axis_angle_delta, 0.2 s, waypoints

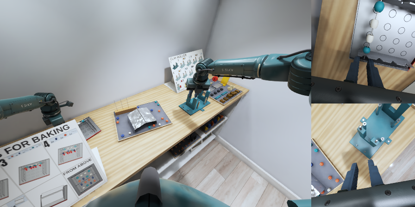R 641 -248 172, 29 -4 -96, -8 -100 2, 24. L 518 506 43, -8 9 -99, -70 -72 -1, 18. Base. Camera 114 -4 572, 76 -3 -65, -4 -100 0

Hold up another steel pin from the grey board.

left position: 0.0 0.0 0.8
base: 0.0 0.0 0.0
